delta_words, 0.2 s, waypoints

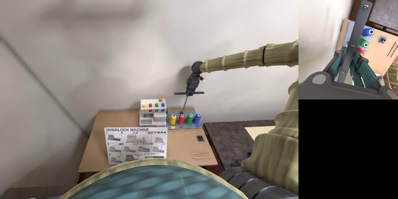R 332 620 678, 0 100 1, 6 1 -100, 21. Base. Head -13 46. Camera 921, 0 72 70, 100 0 0

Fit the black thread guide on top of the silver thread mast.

R left 8 down 7 near 5 tipaway 0 close 11 B500500500 E504500
